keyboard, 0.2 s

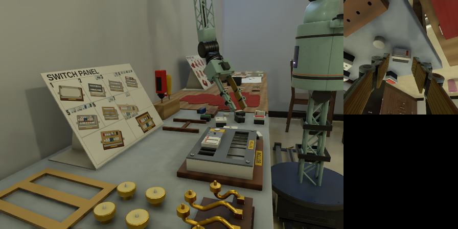R 294 254 1040, 31 77 -56, 88 0 48, 54. Base. Camera 304, -1 26 96, 100 5 0

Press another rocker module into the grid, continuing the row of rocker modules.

> f11
